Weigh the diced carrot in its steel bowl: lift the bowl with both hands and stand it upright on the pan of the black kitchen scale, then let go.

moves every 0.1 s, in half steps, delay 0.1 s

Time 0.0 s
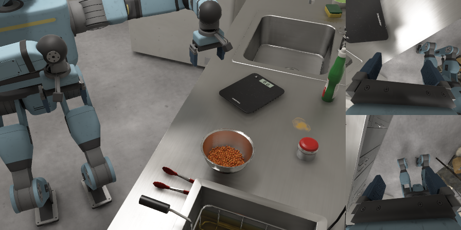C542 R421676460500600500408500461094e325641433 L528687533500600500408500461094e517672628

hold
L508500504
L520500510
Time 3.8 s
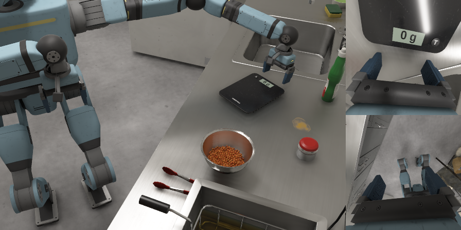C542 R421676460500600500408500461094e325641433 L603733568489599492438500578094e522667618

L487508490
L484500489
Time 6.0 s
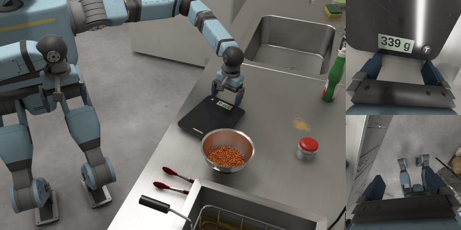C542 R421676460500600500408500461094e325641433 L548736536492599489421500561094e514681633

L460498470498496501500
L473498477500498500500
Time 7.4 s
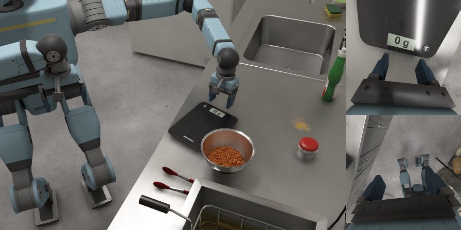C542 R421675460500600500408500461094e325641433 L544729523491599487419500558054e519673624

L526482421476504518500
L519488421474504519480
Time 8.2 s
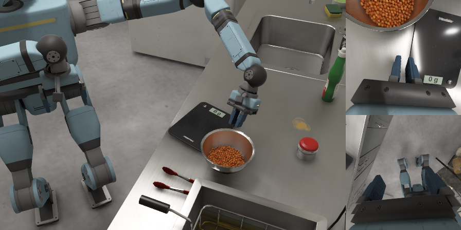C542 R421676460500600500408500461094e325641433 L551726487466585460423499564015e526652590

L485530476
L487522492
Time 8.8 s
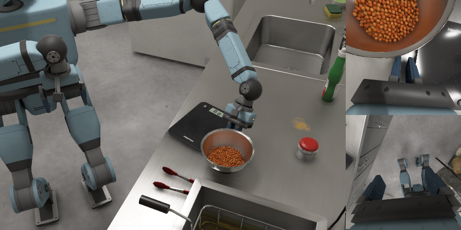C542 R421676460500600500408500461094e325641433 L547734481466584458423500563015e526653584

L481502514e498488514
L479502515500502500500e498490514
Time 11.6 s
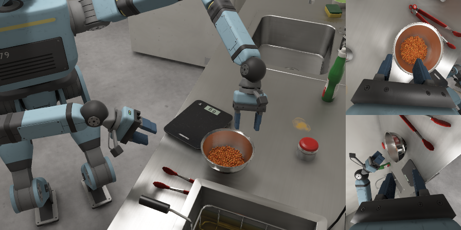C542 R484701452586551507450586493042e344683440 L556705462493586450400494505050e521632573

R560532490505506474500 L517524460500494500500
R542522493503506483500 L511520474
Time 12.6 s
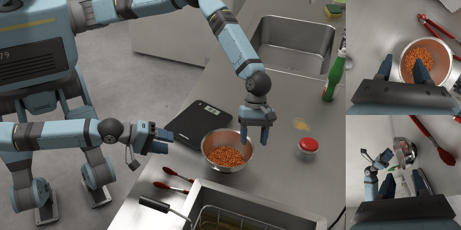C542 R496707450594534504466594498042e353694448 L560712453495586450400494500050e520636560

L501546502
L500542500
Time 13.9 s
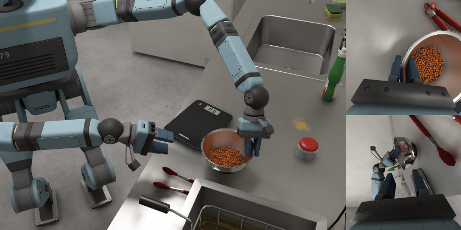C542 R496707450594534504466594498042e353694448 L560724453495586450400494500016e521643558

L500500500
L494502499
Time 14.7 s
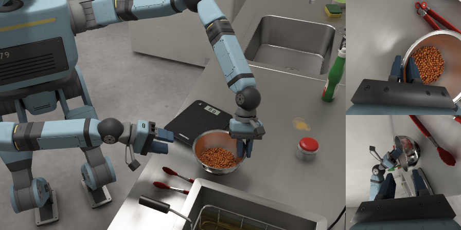C542 R496707450594534504466594498042e353694448 L551724451495586450400494500016e520638557

L461504491
L471502494
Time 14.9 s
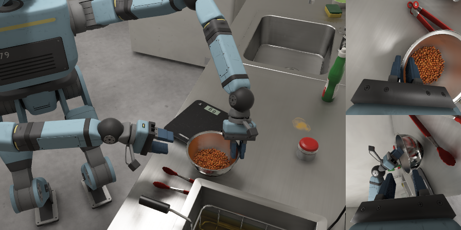C542 R496707450594534504466594498042e353694448 L547724451495586450400494500016e519637557

L482502496
hold
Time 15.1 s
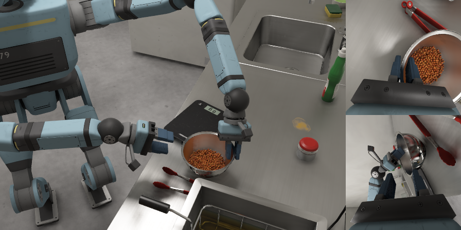C542 R496707450594534504466594498042e353694448 L544724450495586450400494500016e519635556

L497500500
hold
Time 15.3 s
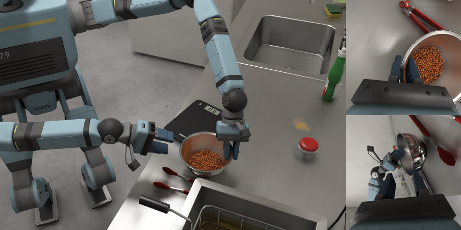C542 R496707450594534504466594498042e353694448 L543724450495586450400494500016e519635556

hold
R507508500
R516518501
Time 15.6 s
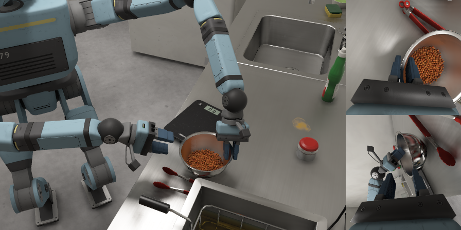C542 R496707450594534504466594498042e353694448 L543724450495586450400494500016e519635556

R524528502
R528532501
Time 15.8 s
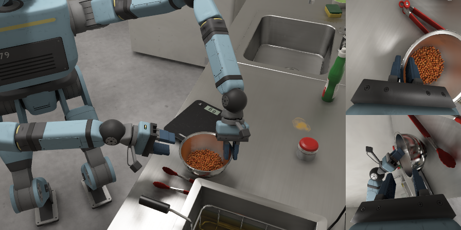C542 R498709450594534504466594498042e354695450 L543723450495586450400494500016e519635556

R527532503
R522526503
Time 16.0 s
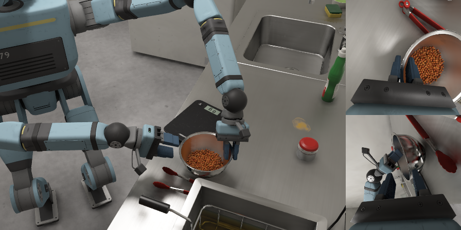C542 R502713450594534505466594498042e359696454 L543724450495586450400494500016e519635556

R516518501
R509512498
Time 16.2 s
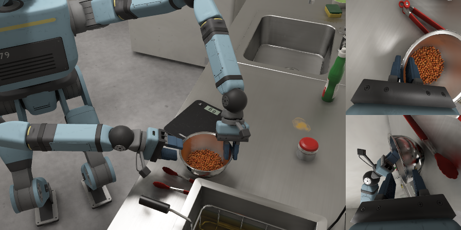C542 R504716451594534505466594498042e360697456 L543724450495586450400494500016e519635556

hold
hold
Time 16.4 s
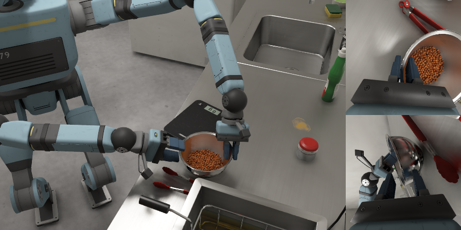C542 R505717451594534505466594498042e361698457 L543724450495586450400494500016e519635556

hold
R501500502500500500460
R501500502500500500460
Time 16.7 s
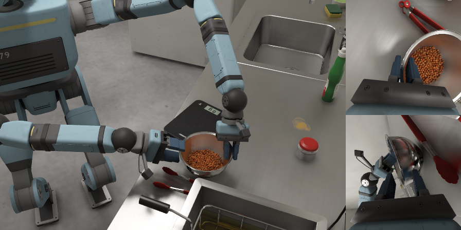C542 R505717451594534504466594498042e362698457 L543724450495586450400494500016e519635556

R500500500500500500460
R502498499500500500476
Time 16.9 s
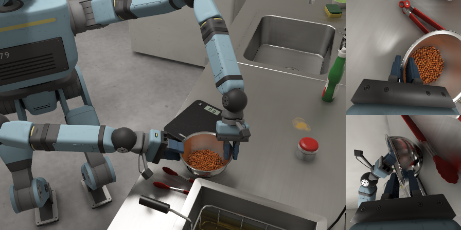C542 R505717451594534504466594498013e362698457 L543724450495586450400494500016e519635556

hold
hold
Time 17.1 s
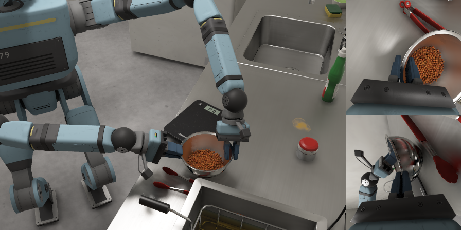C542 R504717451594534505466594498003e361698457 L543724450495586450400494500016e519635556

hold
hold
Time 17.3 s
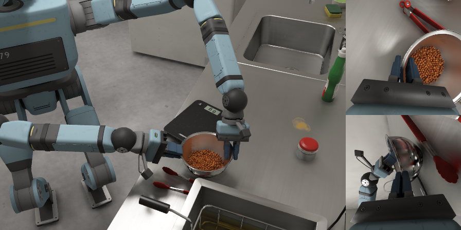C542 R504717451594535505466594498003e361698457 L543724450495586450400494500016e519635556

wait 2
R503496500 L496494498
R503488500 L496488498
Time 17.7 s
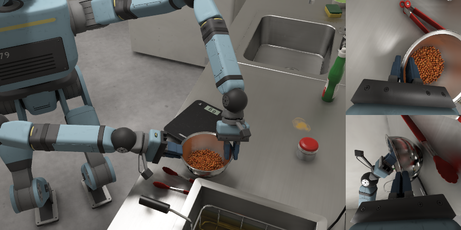C542 R504717451594535505466594498003e361697457 L543723450495586450400494500016e518635556

R503474500 L497474500
R502462503 L497462502
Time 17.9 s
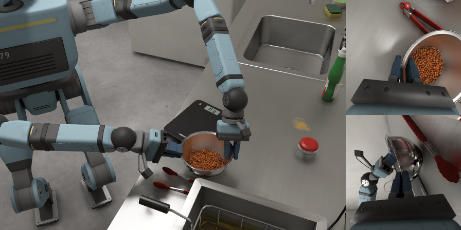C542 R505716450594535505465594499003e361697457 L543722450495586450400494500016e518634556

R501454512 L496452511
R499448523499498498500 L494448522500498500500e491460529
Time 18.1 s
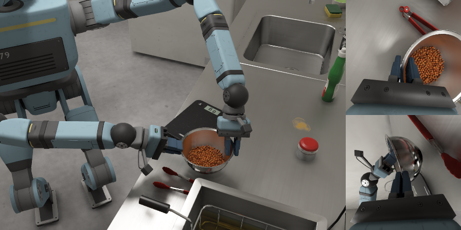C542 R505710451594535504465594499003e361693455 L543716451495586450400494500016e518631559

R497454537499496498500 L493454540500496500500e492458543
R497464550502494499500 L492464556502494499500
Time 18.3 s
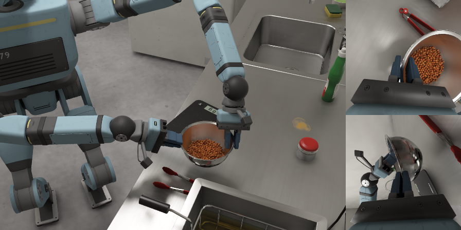C542 R504705455594535505465594498003e361691454 L543711455496586450400495499016e517627563

R498480558502492499500 L492480566500492500500
R498492561499492498500 L493492568500494500500
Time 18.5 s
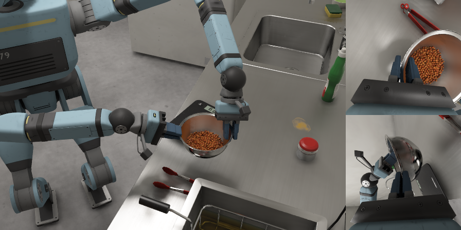C542 R504703459594535507466594498003e360690453 L542709460497587450400495496016e517625567

R496498562499492498500 L491498569500494500500
R496498562500492500500 L491498569500494500500e494480559
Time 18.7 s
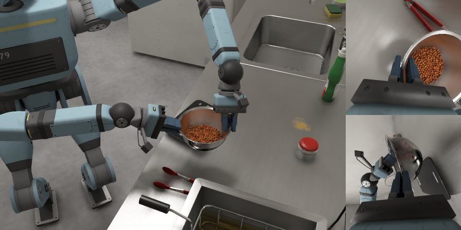C542 R503703466593534509466594496003e360690453 L542709467499586450400495494016e517623574

R498498564500492500500 L491498569501494502500e491478559
R498498564502492499500 L491498569501494502500
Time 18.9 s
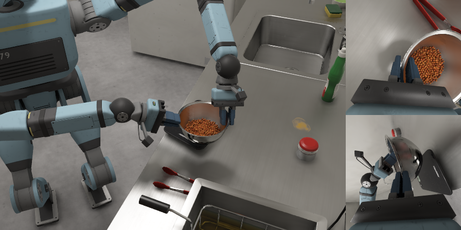C542 R503702472593535512466594496003e360691454 L541709475500586449401495491016e517621581

R498498564502492499500 L490500570500494500500
R496500562500490500500 L490500570500494500500
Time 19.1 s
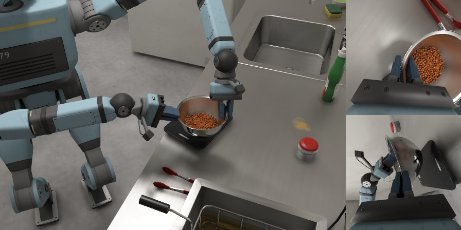C542 R502702481593534515466594495003e361692455 L541709485502586450401495488016e515618591

R496500562500490500500 L490502567500494500500e485482553
R497504560502492499500 L491504562500494500500
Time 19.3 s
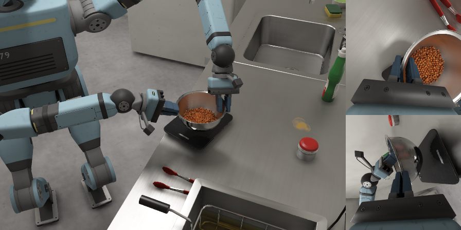C542 R502702486592535517466594494003e361693455 L540709490503586449401495486016e514618594

R498510548502494499500 L492510550
R500516537500494500500 L495516536500496500500
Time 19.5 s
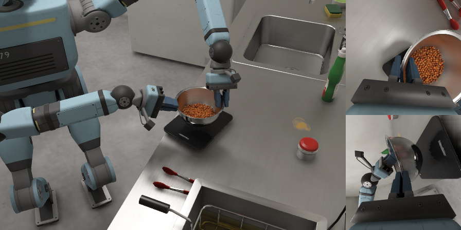C542 R501703491592535519466594493003e362694456 L539709497504586450401495484016e513616600

R501516522 L494516519
R500514510 L495512506
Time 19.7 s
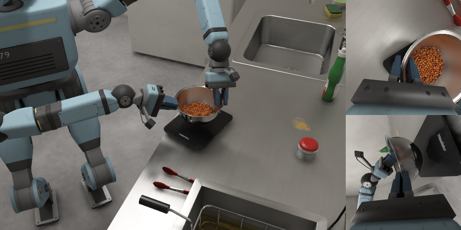C542 R501705494592535520466594493003e362695457 L539712500504586450402495483016e512615602

L497506500
hold
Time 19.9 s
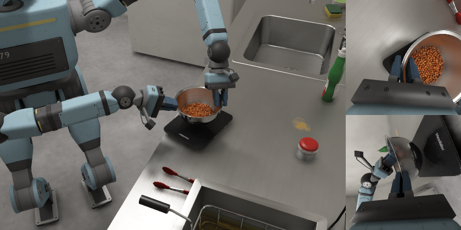C542 R501707495592535520466594493003e362696458 L539713501505586450402495482016e512616603

hold
L497498500
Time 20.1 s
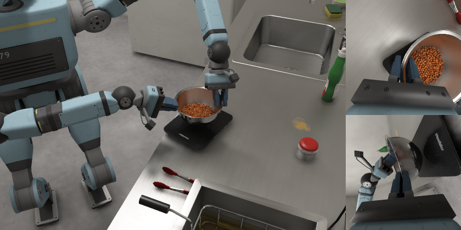C542 R501707495592535520466594493003e362697458 L539713501504586450402495483016e512616603

R502500503 L497500500
R502508503 L497508500
R502518503 L497518500
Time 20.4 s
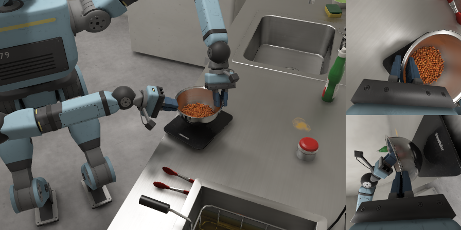C542 R501707495591535520466594493003e362697458 L539713501504586450402495482016e512616603

R502524503 L496524498
R502522503 L496524498
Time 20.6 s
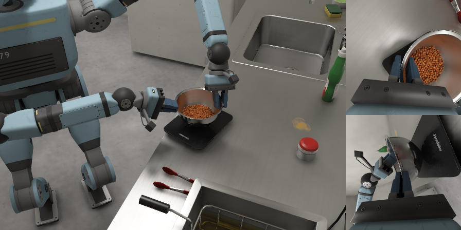C542 R501709495591535520466594493003e362698458 L539715501504586450402495482016e513617602

R501516504 L496516498e503502488
R501510504 L497508500
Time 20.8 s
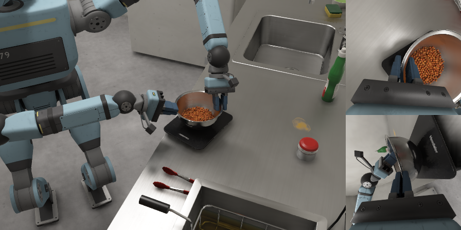C542 R501712495591535520466594493003e362699459 L539718501504586450402495482016e514618601

L497502500
hold
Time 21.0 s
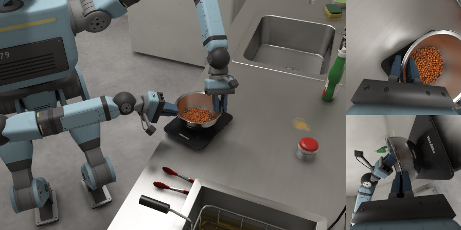C542 R501713495592535520466594493003e362700459 L539719501504586450402495483016e514618600

hold
R502502503502498499539 L497502500500500500534
